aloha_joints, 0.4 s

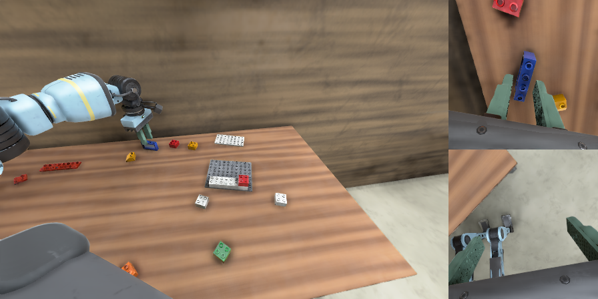R joints 140 79 -81 131 -71 106 -125, 362 -350 201, 1 0 -100, 0 -100 0, 110. L joints 126 59 -99 67 -86 85 -72, 585 509 54, 0 -1 -100, -98 -18 0, 28. Torso joints 308. Base. Head 21 42. Camera 222 30 455, 69 27 -67, 36 -93 0
[2.206, 1.031, -1.722, 1.172, -1.498, 1.479, -1.252, 0.26, 2.438, 1.371, -1.416, 2.280, -1.245, 1.856, -2.183, 1.00, 0.308, 0.000, 0.000, 0.000, 0.368, 0.733]

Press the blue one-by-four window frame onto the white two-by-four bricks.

[2.174, 1.029, -1.724, 1.172, -1.501, 1.446, -1.250, 0.26, 2.438, 1.370, -1.416, 2.279, -1.245, 1.856, -2.182, 1.00, 0.308, 0.000, 0.000, 0.000, 0.367, 0.733]
